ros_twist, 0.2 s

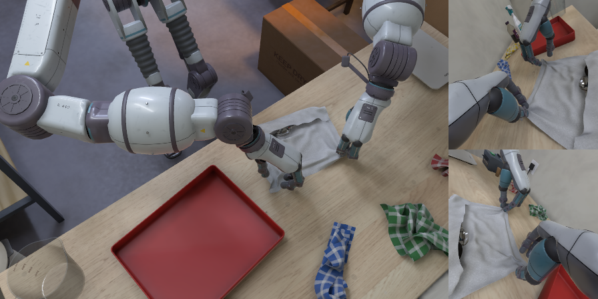R 783 -107 891, 1 -2 -100, 82 58 0, 34, tips 21 31 153, 31 85 155, 6 85 155. L 826 97 893, 0 0 -100, -54 84 0, 0, tips 22 -53 153, 30 -69 155, 4 -60 154. Base. Camera 1067 -472 1790, -41 29 -87, 58 81 0

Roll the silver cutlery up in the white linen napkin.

right_twist: {linear: {x: 0.001, y: -0.002, z: -0.004}, angular: {x: 0.04, y: 0.02, z: 0.00}}
right_gripper: {position: 0.035}
right_thumb: {thumb_x: 0.000, thumb_y: 0.000, thumb_z: 0.000}
right_index: {index_x: -0.005, index_y: -0.001, index_z: 0.001}
right_middle: {middle_x: 0.000, middle_y: 0.000, middle_z: 0.000}
left_twist: {linear: {x: 0.000, y: 0.000, z: 0.000}, angular: {x: 0.00, y: 0.00, z: 0.00}}
left_gripper: {position: 0.000}
left_thumb: {thumb_x: 0.000, thumb_y: 0.000, thumb_z: 0.000}
left_index: {index_x: 0.000, index_y: 0.000, index_z: 0.000}
left_middle: {middle_x: 0.000, middle_y: 0.000, middle_z: 0.000}
cmd_vel: {linear: {x: 0.000, y: 0.000}, angular: {z: 0.00}}
